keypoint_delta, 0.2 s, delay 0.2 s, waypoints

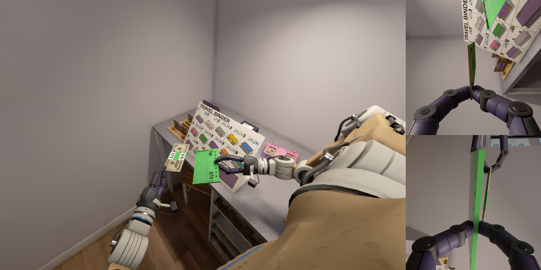R 57 460 387, -98 11 17, -10 -99 5, 0, tips 0 -5 144, 0 9 146. L -138 443 341, 15 3 99, 4 100 -3, 0, tips 0 4 145, 0 -8 145. Base. Head -40 39. Camera 670, 0 63 77, 100 0 0

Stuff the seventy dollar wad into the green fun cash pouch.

R486493490505478532509478534t500527482i500457466 L500500500t500473482i500542466 B499500500 E501500
